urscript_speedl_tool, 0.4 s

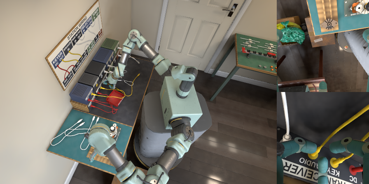R -202 1155 852, -45 88 14, -32 -2 -95, 25, tips 0 -20 133, 18 11 133, -17 10 133. L -119 880 220, 0 100 0, -6 0 100, 142, tips 0 82 147, 71 -41 147, -71 -41 147. Base. Camera 1190, 4 83 56, 100 -5 0

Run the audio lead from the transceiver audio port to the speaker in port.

speedl(in_tool([0.050, -0.024, -0.177, 0.01, 0.48, 0.00]), a=5) # right
rq_move(212) # right
set_thumb([0.000, 0.000, 0.000]) # right
set_index([-0.003, -0.001, -0.001]) # right
set_middle([0.000, 0.000, 0.000]) # right
speedl(in_tool([0.000, 0.000, 0.000, 0.00, 0.00, 0.00]), a=5) # left
rq_move(0) # left
set_thumb([0.000, 0.000, 0.000]) # left
set_index([0.000, 0.000, 0.000]) # left
set_middle([0.000, 0.000, 0.000]) # left
set_base([0.000, 0.000, 0.000])
